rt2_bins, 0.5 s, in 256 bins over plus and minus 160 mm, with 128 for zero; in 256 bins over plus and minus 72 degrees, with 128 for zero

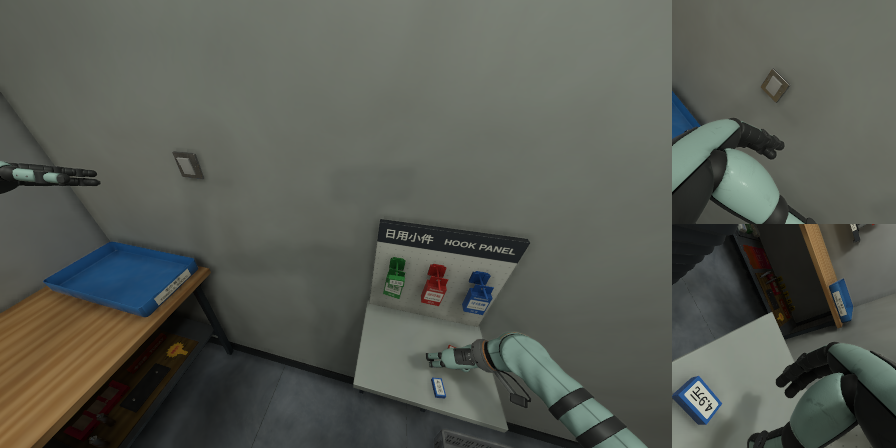R 429 -181 100, 30 4 -95, -12 99 1, 47, tips 13 9 105, 18 69 105, 3 68 106. L 279 466 624, 67 -70 -26, -63 -72 30, 81, tips 13 10 103, 18 -89 104, 3 -89 105. Base. Camera 82 24 751, 80 21 -57, 26 -97 0

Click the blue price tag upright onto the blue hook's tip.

0 109 123 96 129 124 132 119 128 127 128 128 129 128 128 129 127 127 128 128 128 128 128 0 128 128 128 128 128 128 128 128 128 128 128 128
